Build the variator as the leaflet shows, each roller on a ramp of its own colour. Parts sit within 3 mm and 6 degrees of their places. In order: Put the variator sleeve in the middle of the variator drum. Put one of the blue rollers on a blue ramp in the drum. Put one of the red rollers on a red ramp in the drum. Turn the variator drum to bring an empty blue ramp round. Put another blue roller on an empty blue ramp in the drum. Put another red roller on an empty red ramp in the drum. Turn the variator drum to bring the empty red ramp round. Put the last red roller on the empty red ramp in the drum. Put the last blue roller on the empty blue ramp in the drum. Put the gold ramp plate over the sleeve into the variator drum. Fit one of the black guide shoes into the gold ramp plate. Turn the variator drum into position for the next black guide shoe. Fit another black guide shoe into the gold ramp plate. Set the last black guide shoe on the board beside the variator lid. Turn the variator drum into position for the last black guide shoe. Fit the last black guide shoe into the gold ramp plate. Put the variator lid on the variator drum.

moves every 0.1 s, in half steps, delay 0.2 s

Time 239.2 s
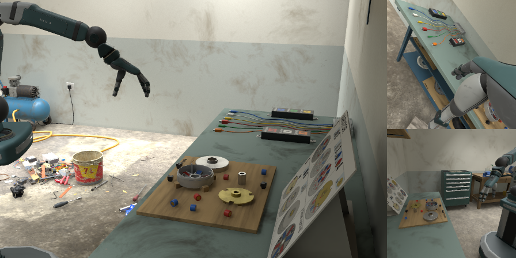C517 R437585639500600500600500508096t515488623i521606624m504606625e322513625

hold
R500496500
R500484500e500484500
R500470500e500466500
R500456500e500456500
R500448500e498456499
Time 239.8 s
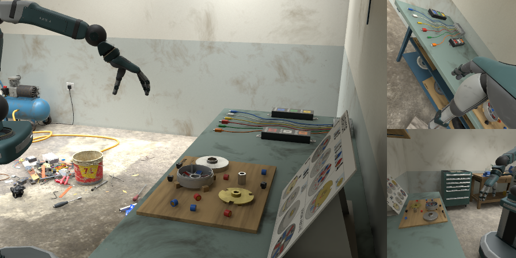C517 R437581639500600500600500508096t515488623i521606624m504606625e322509625

R500448500e498456499
R500454500e500458500
R500460500e500458500
R500460500e500458500
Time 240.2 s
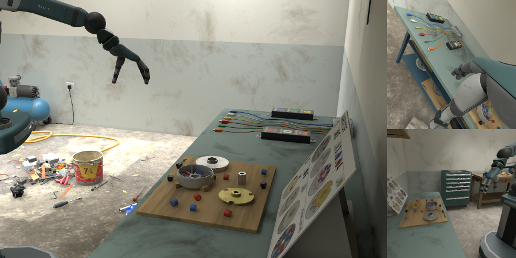C517 R437571639500600500600500508096t515488623i521606624m504606625e322500625

R500458500e500458500
R501456498e500458500
R500460500e500458500
R500472500e503458499
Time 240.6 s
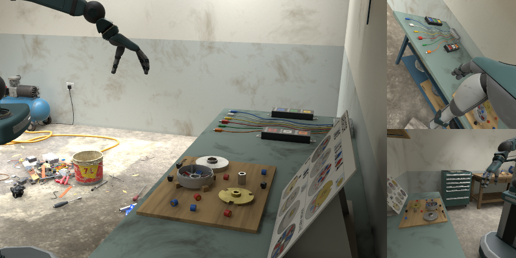C517 R437561639500600500600500508096t515488623i521606624m504606625e322491625

R500488500e503474499
hold
hold
hold
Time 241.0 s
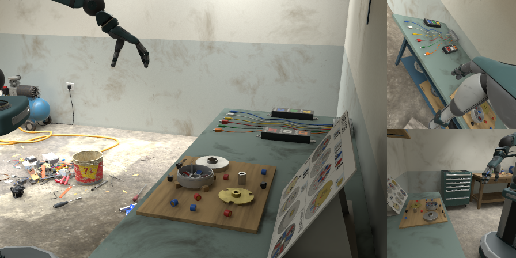C517 R437558639500600500600500508096t515488623i521606624m504606625e322485625

hold
R500498500
Ri499500500m500496500
Ri497500500m500476497
Ri496500500m501449480
Ri495500500m502444456
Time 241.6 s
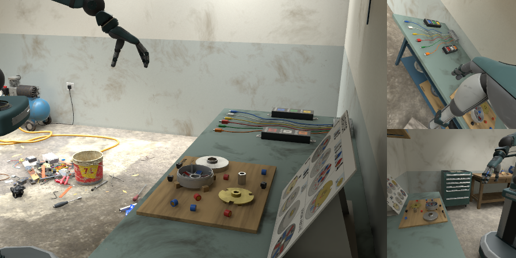C517 R437558639500600500600500508096t515488623i520606624m504600625e322485625

Rm502463456
Rm501486471
hold
Rm500499494
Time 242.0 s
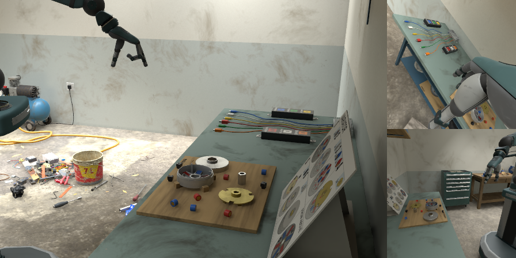C517 R437558639500600500600500508073t515488623i516605624m506545583e322485625

hold
hold
B500500496
B500500489
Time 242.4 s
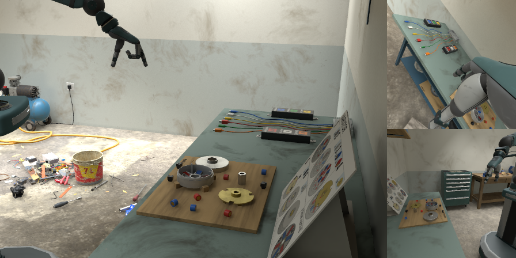C517 R437558639500600500600500508072t515488623i515605624m506544574e322485625

B500500478
R501500498 B500500468
R499500497 B500500459
B500500451
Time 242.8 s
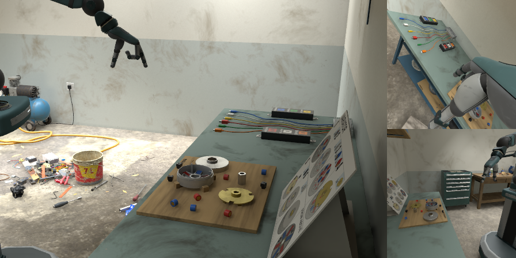C517 R437558630500600500600500502072t515488623i515605624m506544574e322485624

B500500444
R501500498 B500500438
B500500431
B500500426
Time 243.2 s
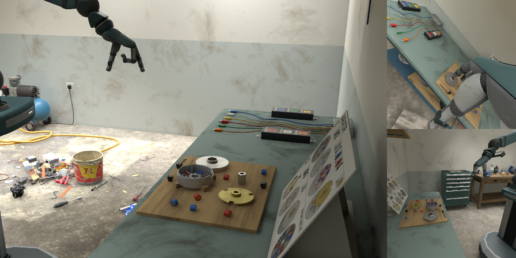C517 R436558607500600500599500486072t515488623i515605624m506544574e322485619

B500500423
B500500421
B500500419
B500500418
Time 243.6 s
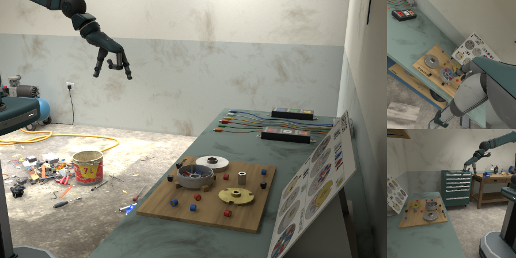C517 R429558575500600500593500463072t515488623i515605624m506544574e321485614

B500500420
B500500422
B500500426
B500500430
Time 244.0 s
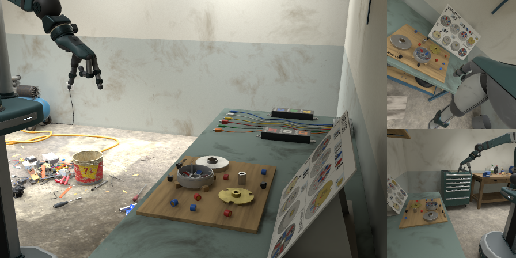C517 R414558545500600500582500442072t515488623i515605624m506544574e318485608

B500500436
B500500443
B500500450
B500500458
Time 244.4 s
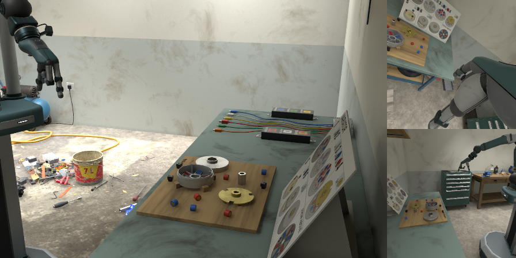C517 R398558525500600500570500429072t515488623i515605624m506544574e315485605

B500500467
R500500500 B500500476
B500500486
R502500501
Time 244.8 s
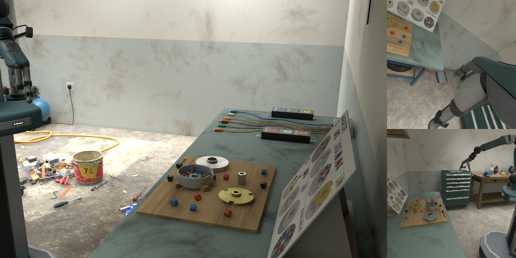C517 R385558513500600500561500420072t515488623i515605624m506544574e312485602

hold
hold
hold
hold
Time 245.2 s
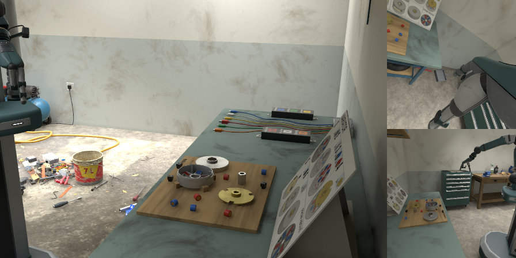C517 R384558513500600500560500420072t515488623i515605624m506544574e312485602

hold
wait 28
B502500500
B509500500
B521500500
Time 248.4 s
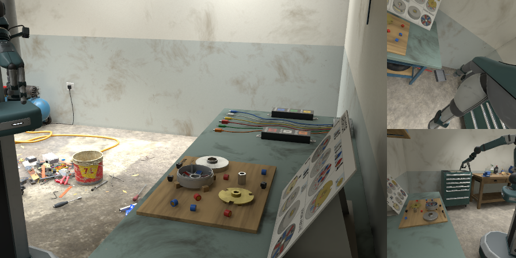C517 R384558513500600500560500420072t515488623i515605624m506544574e312485602

B533500500
B544500501
B552500501
B558500501
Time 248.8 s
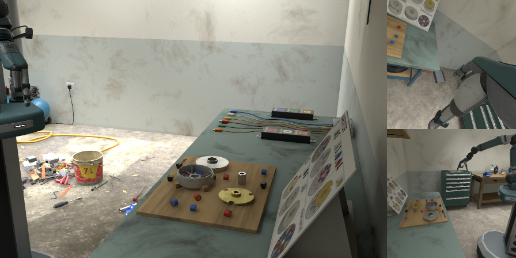C517 R392558502500600500560500420072t515488623i515605624m506544574e320485592

B563500501
B565500502
B564500502
B560500501
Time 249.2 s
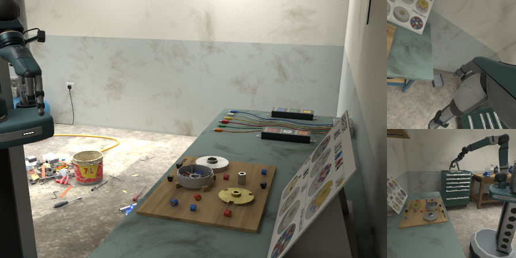C517 R409558481500600500560500420072t515488623i515605624m506544574e336485570

B554500501
B546500501
B537500501
B525500501
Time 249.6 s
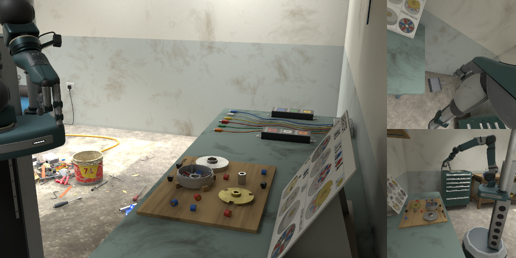C517 R424558462500600500561500420072t515488623i515605624m506544574e350485551

B513500500
B503500503
B499500511
B499500523
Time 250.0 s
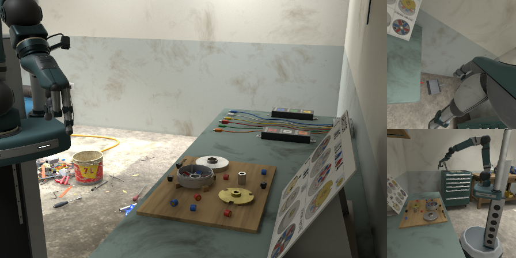C517 R428558457500600500561500421072t515488623i515605624m506544574e355485546

R502500501 B500500534
B500500544
B500500554
R502500501 B500500562
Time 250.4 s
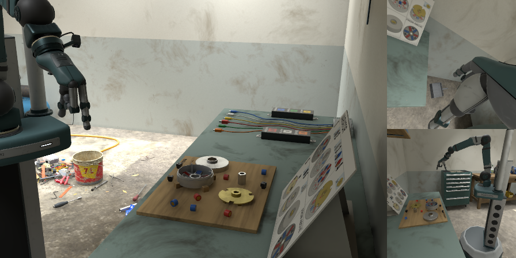C517 R438558466500600500568500427072t515488623i515605624m506544574e356485548

R502500501 B500500568
B500500573
B500500577
B500500580
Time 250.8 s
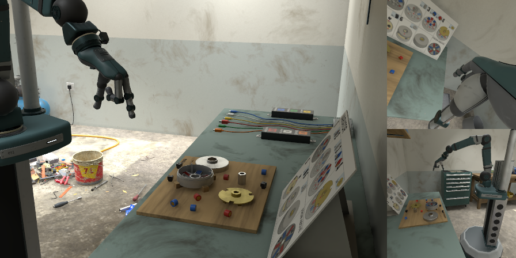C517 R456558489500600500581500442072t515488623i515605624m506544574e360485552

B500500579
B500500578
B500500574
B500500570
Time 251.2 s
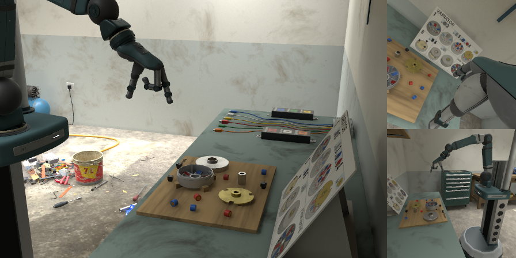C517 R471558518500600500593500463072t515488623i515605624m506544574e363485557

B500500563
B500500555
B500500545
B500500536
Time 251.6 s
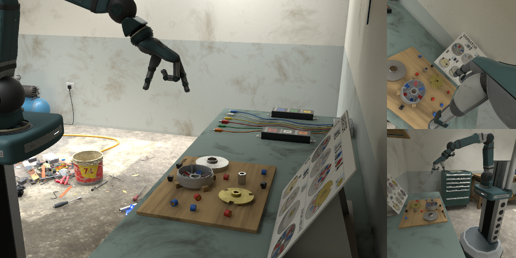C517 R478558545500600500598500481072t515488623i515605624m506544574e364485562

R500500500 B500500525
B500500514
R499500497
hold
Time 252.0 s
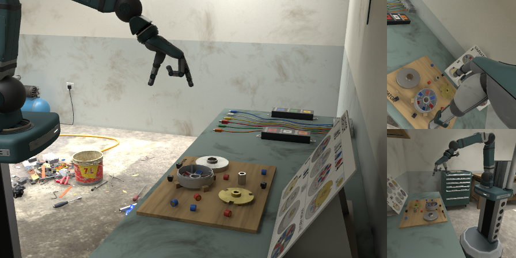C517 R479558556500600500599500489072t515488623i515605624m506544574e365485564

hold
hold
hold
hold
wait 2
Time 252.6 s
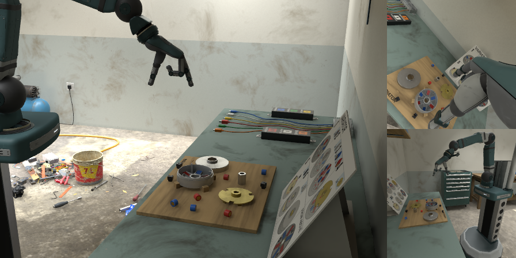C517 R479558556500600500599500489072t515488623i515605624m506544574e364485564

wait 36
R509510496t500505502i500490502
R520524494t500512502i500483502
R532536489500502500500t500512501i500484501
R540544489t500512500i500489500
R542548488i500489500
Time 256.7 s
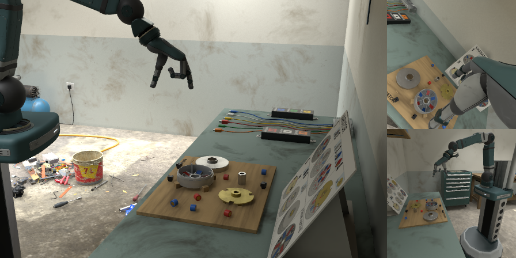C517 R482561555500600500599500489060t515494624i515593626m506544574e370486563

R542550488i500488500
R543548487500502500500t500502498i500489500
R543546487t500509500i500489500
R541548487t500512500i500495500
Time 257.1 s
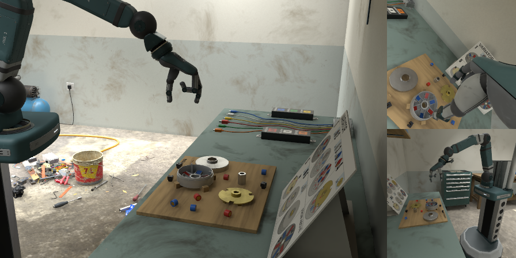C517 R491571553500600500599500488042t515504625i515579626m506544574e382489562

R541548487t500511500i500495500
R543548487499502497500t500510500
R543548487t500502500
R541548487t500507499i500490498m500500499
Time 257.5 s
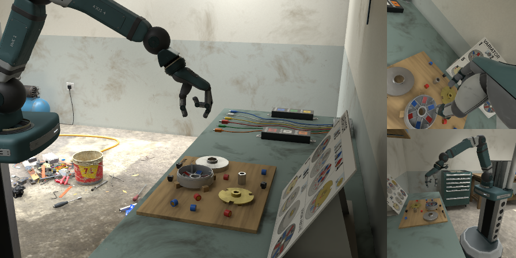C517 R499580550499600500599501487029t515514625i516572626m506544574e390493561

R541546487500502500500t500504500i500499500m500500501
R542548488t500505500m500500501
R542548488t500506499i500497499m501500500
R542548488t500502500i500502500m500500499
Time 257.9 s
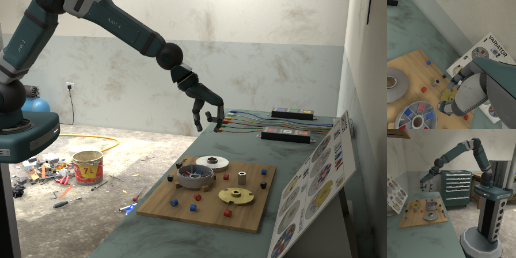C517 R510592547500600500599501486019t515521624i516566625m506544574e404501558

R541546487m500500499
R541548487
R542548488m500500501
R542548488501502498500
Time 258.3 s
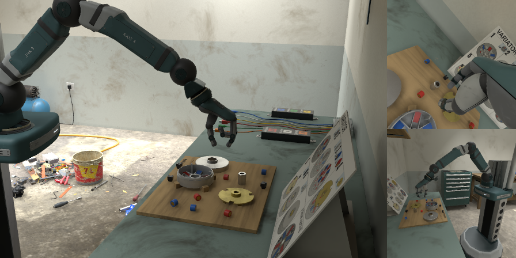C517 R519603545499600500599501486017t515524624i516569625m506544574e414510556

R541546487
R535538489
R524528491
R512516496
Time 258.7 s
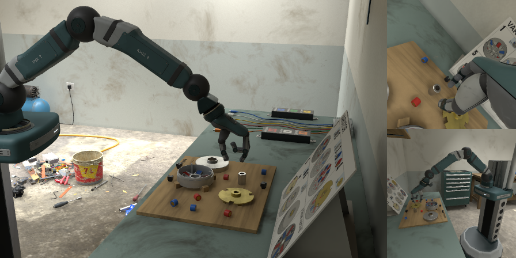C517 R527612543500600500599500485018t515524624i516570625m506544575e421518555

hold
hold
R500498500500500500500
hold
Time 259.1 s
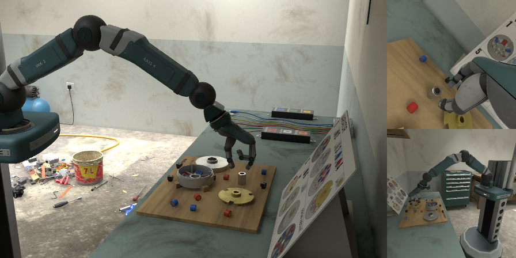C517 R531616542500600500599500485018t515524624i516570625m506544575e424523554

R500500500
R502506504
R506514509500498500500
R509526512
R508532514500498500500
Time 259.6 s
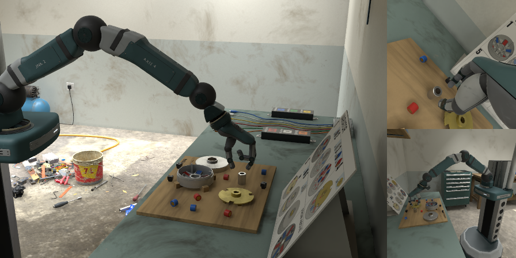C517 R531617543500600500599500485018t515524624i516570625m506544575e425524555

R505530510
R502520504
R500510500
hold
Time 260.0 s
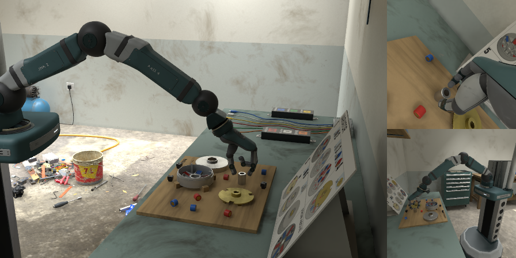C517 R532623544500600500599500486018t515524624i516570625m506544575e427528555

hold
R500500500t500505500i500496500
hold
Rt500505500i500496500
Rt500504500i500495500
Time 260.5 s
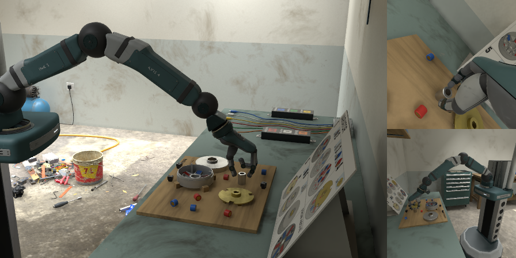C517 R532623544500600500599500486014t515527624i516567625m506544575e427528555

Rt500504500
Rt500501499i500498499
Rt500506498i500494498m500500498
Rt501511497i501490497m500500497
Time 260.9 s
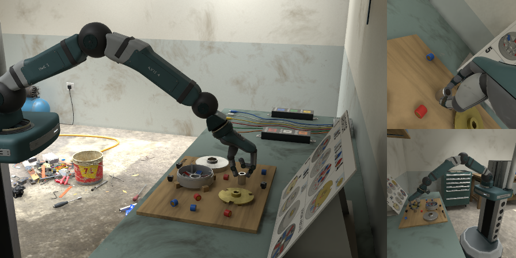C517 R532623544500600500599500486011t515529625i516565626m506544575e427528555

Rt501513497i502488497
Rm500500497
Rt501513497i502488497m500500497
Rm500500497
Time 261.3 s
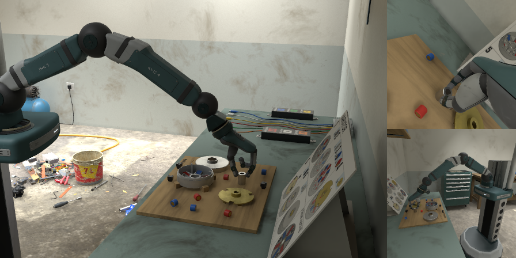C517 R532623544500600500599500486009t515530624i516564625m506544572e427528555

Ri501488496m500500497
R500494500
R500482500m500500497
R493462500
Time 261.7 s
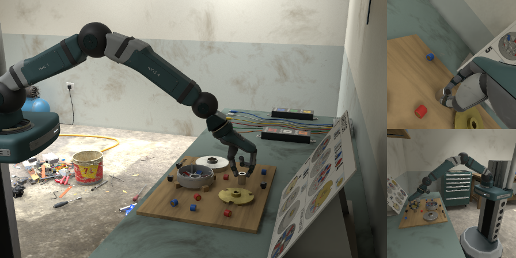C517 R532623544500600500599500486009t515530624i516564625m507544568e427528555

R479442499m500500497
R454440498
R428458498500502500500m500500497
R411478500
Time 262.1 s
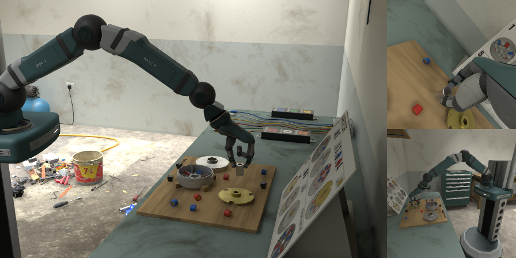C517 R528613544500600500599500486009t515530624i516564625m507544565e421519556

R404492500502504501500
R405500498
R409506499501502503500
R428512498501502503500
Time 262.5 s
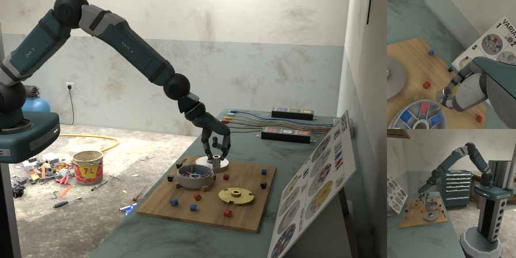C517 R508610544501600500599499483009t515530624i516564625m507544563e408505556

R459516498
R482516498
hold
hold
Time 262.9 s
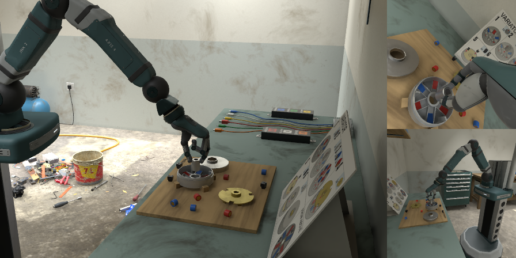C517 R497613544500600500598500482009t515530624i516564625m507544563e404502556

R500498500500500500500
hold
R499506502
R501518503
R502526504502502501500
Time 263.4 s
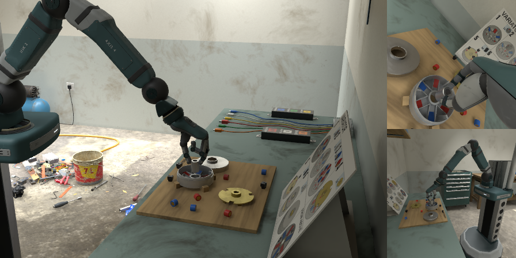C517 R497614544500600500598500482009t515530624i516564625m507544563e404502556

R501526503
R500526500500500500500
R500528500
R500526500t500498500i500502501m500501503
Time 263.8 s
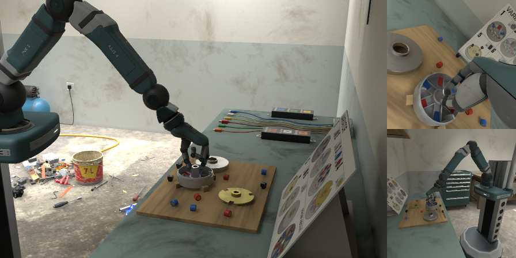C517 R497619545499600501598501482000t516538623i517556623m507544563e407504556

Rt499489502i498511503m500500504
R498512499500500500500t499486503i498513503
Rt499484503i498515503
Rm500500502
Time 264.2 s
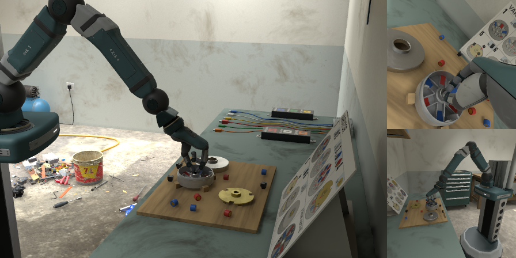C517 R498621545500600501598500482000t516536622i517556623m507544566e408505556

Rm500500502
Ri499513503
Ri498516503m500500502
Ri498518504
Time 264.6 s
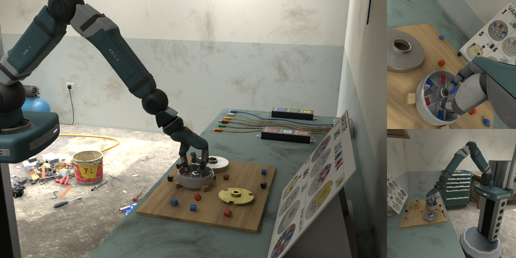C517 R497621545501600501598499482012t515525624i517559622m507544568e408505556

Ri499504501m500500502
Ri500496500m500500503
Rm500500504
Rm499500502
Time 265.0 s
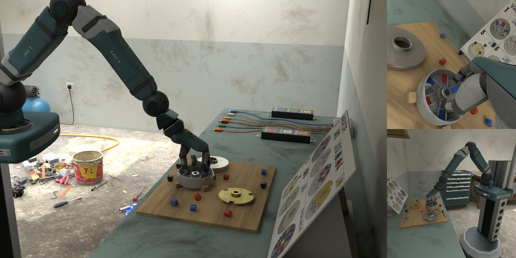C517 R497623544500600501598500482019t515524624i515573626m507544571e409506556

Rm499500502
hold
R500492500
R500476500m500500501
R508462502t500504500i500495500
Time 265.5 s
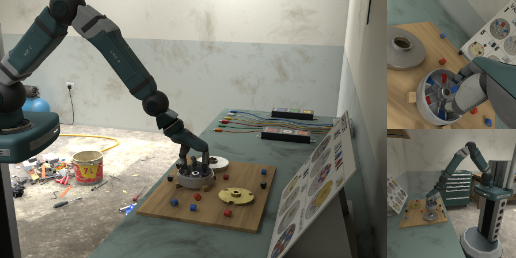C517 R497623544500600501598500482017t515524624i515570626m506543573e409505556

R522452506503502499500
R549462511505502499500t500504500
R582484520507504497500t500504500i500495499
R602506525508506498500t500501500i500499500
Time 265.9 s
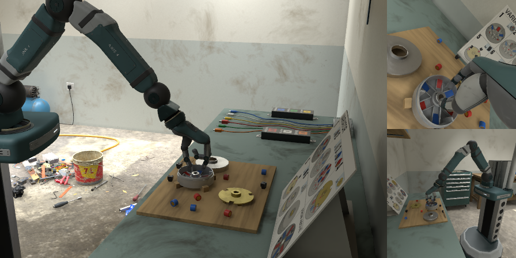C517 R501614545500600502598500481012t515527624i515566626m506543574e407504557

R608512526509506496500
R605512527509508496500i500501500
R605512527509508496500
R605514527509508496500
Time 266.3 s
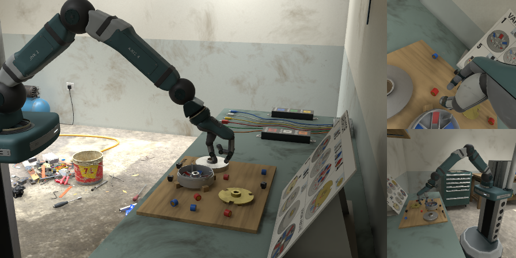C517 R522615551502600508597500477010t515529624i515564626m506543574e420517558

R602514525509508496500
R584514521508506495500
R556516516505504496500
R528514508
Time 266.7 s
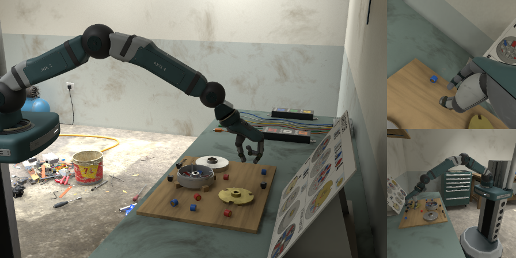C517 R544617556503599515596501472010t515529624i515564625m506544574e432537559

R511506502
hold
hold
hold
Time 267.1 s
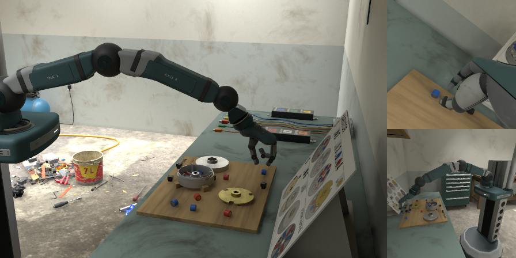C517 R550620558505598517596500471010t515529624i515564625m506544574e434543560

R502508504
R506516509
R509528512501500498500
R508534514
R504530509500500500500
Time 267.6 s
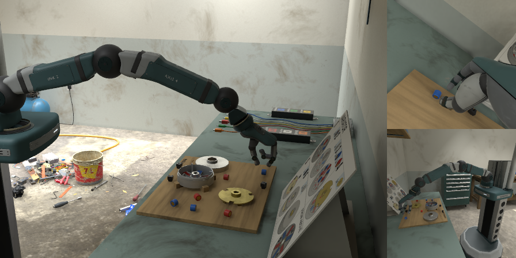C517 R551622559505598517596500471010t515529624i515564625m506544574e435545560

R502522504
R502510501
R500504500500500500500
hold
